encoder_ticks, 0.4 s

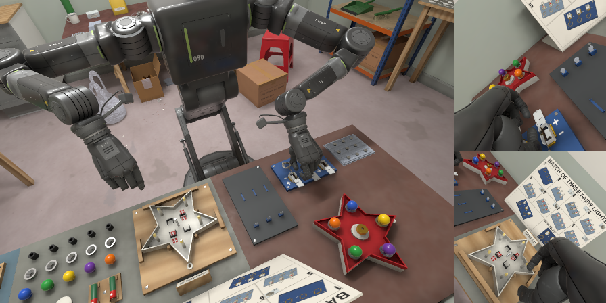R joints 78 88 -77 126 75 -54 23, 398 -329 952, 0 0 -100, 94 34 0, 17, tips 15 24 124, 15 69 125, 7 43 74, -10 40 66, -21 39 60. L joints 72 42 -94 115 23 -72 85, 481 123 825, 12 0 -99, -99 4 -12, 7, tips 18 -31 106, 18 -63 107, 6 -43 74, -10 -40 66, -22 -39 59. Torso joints 279. Base. Camera 817 -205 1420, -65 20 -74, 37 93 -8
2935,3051,1173,3487,2904,1433,2306,17,15,24,124,15,69,125,7,43,74,-10,40,66,-21,39,60,2865,2526,974,3361,2310,1230,3016,7,18,-31,106,18,-63,107,6,-43,74,-10,-40,66,-22,-39,59,279,0,0,2048

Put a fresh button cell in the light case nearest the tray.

2935,3051,1173,3487,2904,1433,2306,17,15,25,124,15,69,125,7,43,74,-10,40,66,-21,39,60,2890,2661,954,3387,2375,1428,2838,5,17,-32,106,18,-62,107,6,-43,74,-10,-40,66,-21,-39,59,279,0,0,2048
